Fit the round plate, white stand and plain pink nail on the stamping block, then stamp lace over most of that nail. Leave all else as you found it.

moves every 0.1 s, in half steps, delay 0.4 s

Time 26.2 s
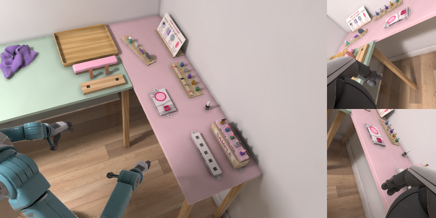C554 R499809385500600500548500588096t515488623i521606624m504606625e463742299 L411806428500600500452500412096t515512623i521394624m504394625e326769401

hold
Le498496525
Le495490564
Le497482588
Le502472592
L500500500e510466588
Le514460583
Le520454579
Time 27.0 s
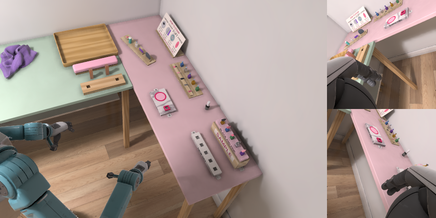C554 R499809385500600500548500588096t515488623i521606624m504606625e463743299 L411806428500600500452500412096t515512623i521394624m504394625e326767412

Le524448572
Le528444567
Le534438560
Le539434553
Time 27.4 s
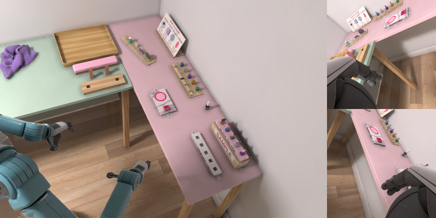C554 R499809385500600500548500588096t515488623i521606624m504606625e463743299 L411806428500600501452501412096t515512623i521394624m504394625e329759430

Le541430546
Le546428539
Le549426529
Lt500499500i500501500m500501500e552424520
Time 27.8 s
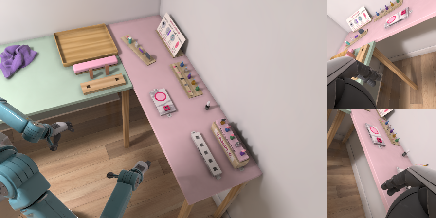C554 R499809385500600500548500588096t515488623i521606624m504606625e463743299 L411806428500600500452500412096t515512623i521394624m504394625e334749440

R500490500 L500498500t500494501i500506501m500507500e540438512
R500476500 L500498500500504500500t500489501i500511501m500512500e521464505
R500450500 L500492500500502500500t500485501i500514501m500512500e507482504
R500422500 L500486500t500487500i500512500m500512500e503490503
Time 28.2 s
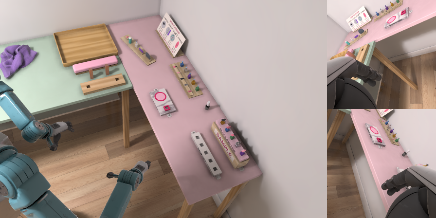C554 R499809386500600500548500588096t515488623i521606624m504606625e463743299 L411806428500600500452500412096t515512623i521394624m504394625e344734449

R500400500 L501480498499498502500t500488500i500511500m500512500e501490504
R500388500 L500472500t500488500i500511500m500512500e499484508
R498386499 L500462500t500487500i500512500m500512500e498478512
R498390499 L500456500t500489500i500512500m500512500e498476512
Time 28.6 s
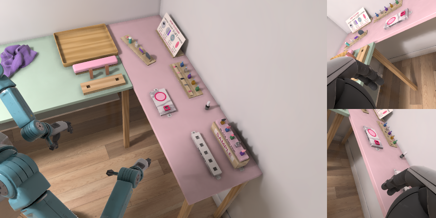C554 R499798386500600500548500588096t515488623i521606624m504606625e466738296 L410804428500600500452500412073t515497625i521410626m504408625e349724451

R500404500 L500450500t500490500i500512500m500512500e498472512
R500422500 L500446500t500491500i500506500m500511500e498470512
R500450500 L502444501t500496500i500506500m500505500e498468512
R502472501 L502442501500500500500t500497500m500503500e498466512
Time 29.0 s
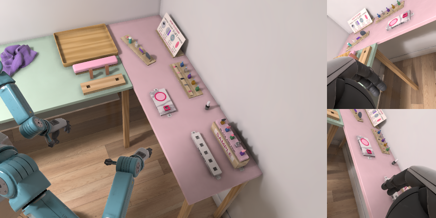C554 R499777385500600500548500588096t515488623i521606624m504606625e470729294 L410798428500600500452500412048t515484624i521422626m504421625e349721452

R502488501 L500440500e498464512
L500438500t500491498i500507498m500504499
L500440500t500498500i500501500m500501500
R500500500 L500442500i500499500
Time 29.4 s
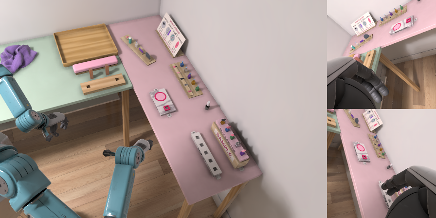C554 R499762385500600500548500588096t515488623i521606624m504606625e473724294 L411786428500600500452500412028t515475625i521432626m504432625e349715454

L500448500
L500450500e498468506
L500456500e501468503
L500464500
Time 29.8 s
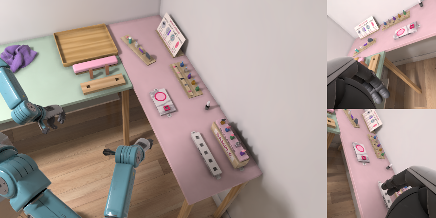C554 R499761385500600500548500588096t515488623i521606624m504606625e474723294 L410771428500600500452500412022t515472624i521435625m504434625e348706457

L500472500
L500480500
L502488501
L502494501
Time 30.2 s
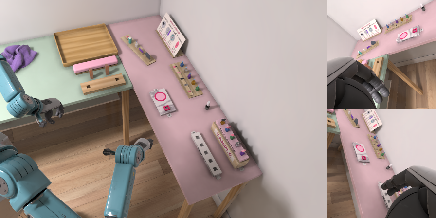C554 R499761385500600500548500588096t515488623i521606624m504606625e474723294 L410762428500600500452500412024t515473624i521434625m504434625e348700458

hold
L500498500
hold
hold
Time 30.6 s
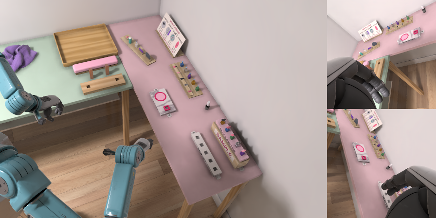C554 R499761385500600500548500588096t515488623i521606624m504606625e474723294 L411759428500600500452500412024t515473624i521434625m504434625e348699458

hold
B502500498
B508501494
B516502489
B524502484
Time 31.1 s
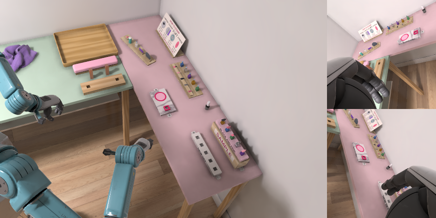C554 R499761385500600500548500588096t515488623i521606624m504606625e474723294 L411758428500600500452500412024t515473624i521434625m504434625e348699458

B532503479
B538503474
B544503470
B550504467
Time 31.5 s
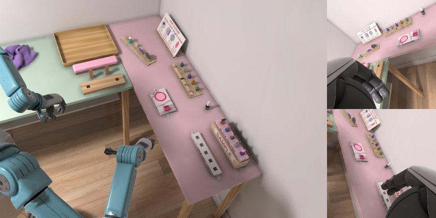C554 R502761386500600500550500587096t515488623i521606624m504606625e474723295 L414758431500600500450500413024t515473624i521434625m504434625e351699461

B555504463
L501502503 B559504459
B563504457
B566505456
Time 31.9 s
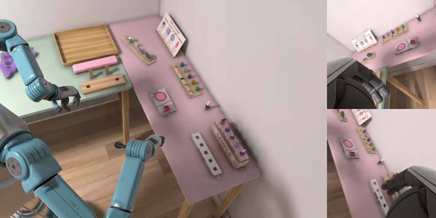C554 R511761391500600500557500582096t515488623i521606624m504606625e475723301 L428758443500600500443500418024t515473624i521434625m504434625e366699477

B567505454
B568504453
B569504453
B569504453
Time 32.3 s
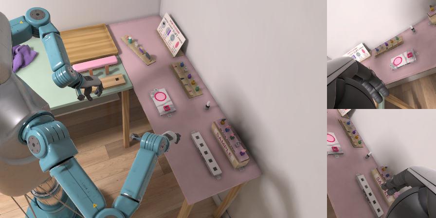C554 R528761396500600500568500573096t515488623i521606624m504606625e480723314 L453759460500600500432500427024t515473624i521434625m504434625e400699504

B568504454
B566504455
B562505457
B558504460
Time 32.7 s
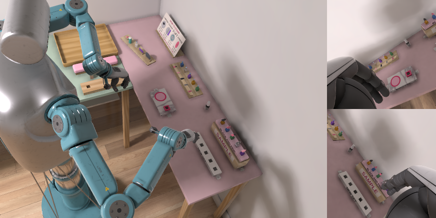C554 R546761399500600500578500562096t515488623i521606624m504606625e486723324 L481759473500600500422500438024t515473624i521434625m504434625e435699525

B554504463
B549504467
B543504471
B537503475
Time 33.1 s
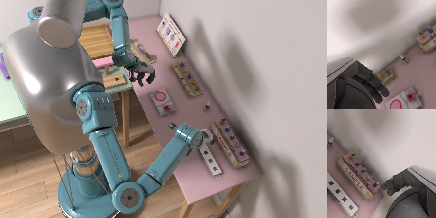C554 R561761399500600500585500552096t515488623i521606624m504606625e492723331 L505759481500600500415500448024t515473624i521434625m504434625e461699536

B530502479
B523502484
B516502489
B508501494
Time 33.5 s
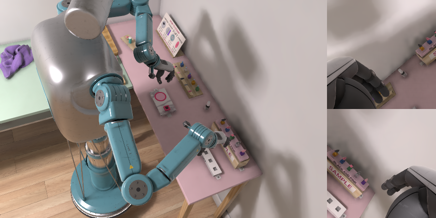C554 R573761398500600500590500544096t515488623i521606624m504606625e498723338 L526759485500600500410500456024t515473624i521434625m504434625e489699544

hold
hold
hold
hold
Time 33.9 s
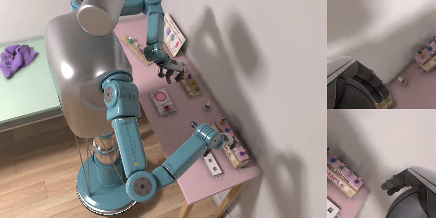C554 R578761397500600500592500540096t515488623i521606624m504606625e501723341 L535759486500600500408500461024t515473624i521434625m504434625e504699547

hold
R500504500 L500504500e499512502
R498512499e498524506 L498512499e497540503
R500524500e499544508 L500524500e496568505
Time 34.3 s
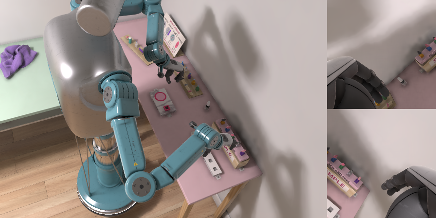C554 R578761397500600500592500540096t515488623i521606624m504606625e501723341 L535759485500600500408500461024t515473624i521434625m504434625e504699547

R502536501e499556508 L502538501e497584503
R502548501e499562510 L502548501e495592502
R500552500e497562509 L500552500e494590500
R500548500e497556508 L500548500e496580499
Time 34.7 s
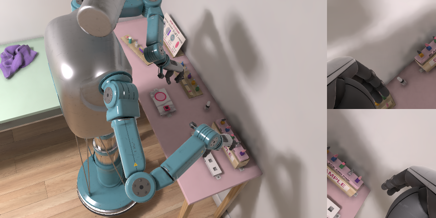C554 R578764397500600500592500540096t515488623i521606624m504606625e501728342 L534761485500600500408500461024t515473624i521434625m504434625e503707548

R500542500e500552506 L500542500e498570499
R500540500e501550504 L500540500e499566497
R500544500e500552506 L500546500e499572497
R500544500e500552506 L501544498e499572497
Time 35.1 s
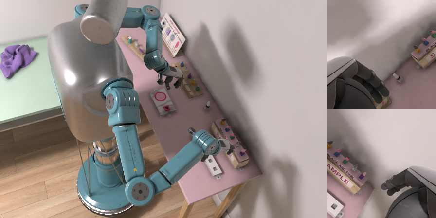C554 R578775397500600500592500540096t515488623i521606624m504606625e500741343 L535772485500600500408500461024t515473624i521434625m504434625e502726548

R500542500e500552506 L500542500e499570496
R500544500e500552506 L500544500e498572495
R500542500e500550506 L500542500e499566496
R500538500e500548506 L500540500e503556497
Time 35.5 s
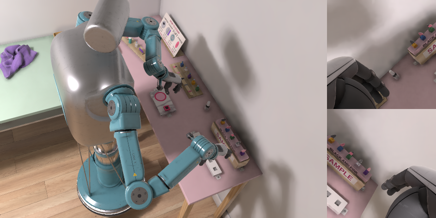C554 R578784397500600500592500540096t515488623i521606624m504606625e500753345 L535782485500600500408500461024t515473624i521434625m504434625e502741548

R500538500e500548506 L500540500e506546500
R500540500e500550506 L500538500e510538501
R500536500e502550507 L500534500e515532501
R500526500e504546506 L498526499e515526501
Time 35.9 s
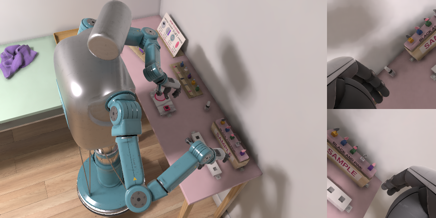C554 R578793397500600500592500540096t515488623i521606624m504606625e500764346 L535791485500600500408500461024t515473624i521434625m504434625e502755547

R500512500e502528505 L498514499e511514499
Re501510503 L500502500
hold
hold
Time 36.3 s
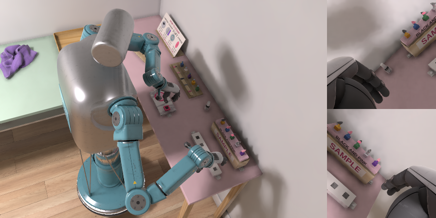C554 R578801397500600500592500540096t515488623i521606624m504606625e500774347 L535798485500600500408500461024t515473624i521434625m504434625e505762547

hold
L501502503
L508502513e499484515
L517504531500498500500e497466535
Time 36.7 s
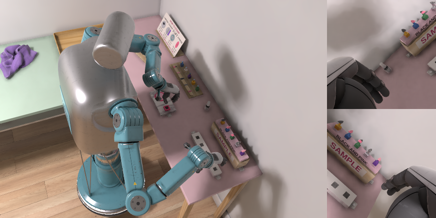C554 R578801397500600500592500540096t515488623i521606624m504606625e500775348 L535798485500600500408500461024t515473624i521434625m504434625e505762547

L522506567500494500500e483462562
L522510596500492500500e463474584
L511512616500492500500e442486596
L500512625500492500500e426492599
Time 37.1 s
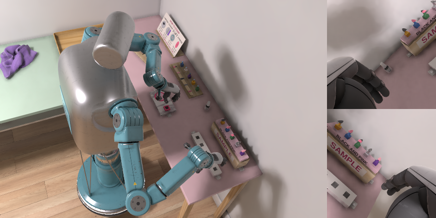C554 R578801397500600500592500540096t515488623i521606624m504606625e500775347 L536798487500600500408500461024t515473624i521434625m504434625e505761548

L490514628500492500500e412492597
L486516628500492500500e405488586
L479516628500492500500e395486578
L476518627500492500500e390486568
